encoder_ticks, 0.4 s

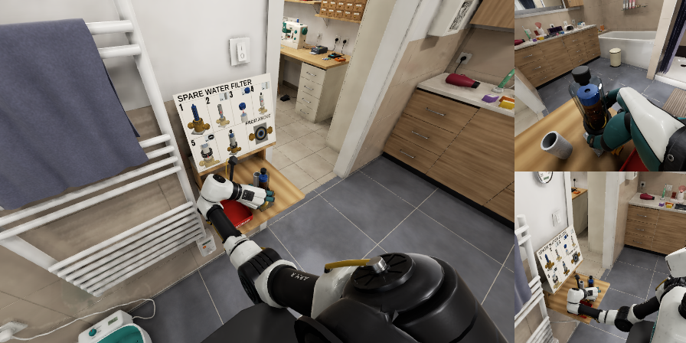R joints 29 -3 59 -57 -103 162, 488 -370 68, 36 -61 -71, -86 -50 0, 56, tips 15 11 125, 24 82 126, 6 82 126, -10 40 66, -21 39 59. Torso joints 378. Base. Head -35 43. Camera 70 -50 684, 59 -42 -69, -57 -82 1
2381,2009,2721,1403,872,3891,56,15,11,125,24,82,126,6,82,126,-10,40,66,-21,39,59,378,0,0,2048,1655,2533

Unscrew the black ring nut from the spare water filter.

2188,2029,3003,1416,1113,3605,39,16,27,123,23,73,125,6,73,124,-10,40,61,-20,39,54,378,0,0,2048,1655,2533
